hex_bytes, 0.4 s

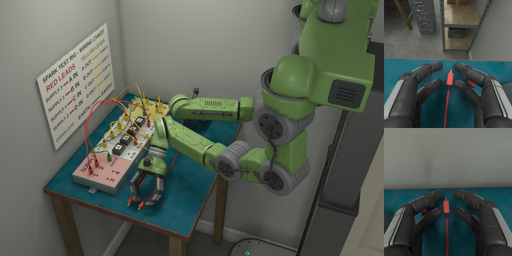R 46 1063 1371, 28 65 71, 93 0 -36, 19, tips 18 -18 147, 18 17 147, -18 18 147, -18 -17 147. L -145 1063 891, -27 64 -72, -94 0 35, 19, tips 18 18 146, 18 -17 147, -18 -18 147, -18 18 146. Base. Camera 1092, 1 64 77, 100 -2 0

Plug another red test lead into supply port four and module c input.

7FC7DE812800800800D898008008008008008008008008008008008007F2820806800800800D8D800800800800800800800800800800800800800800800
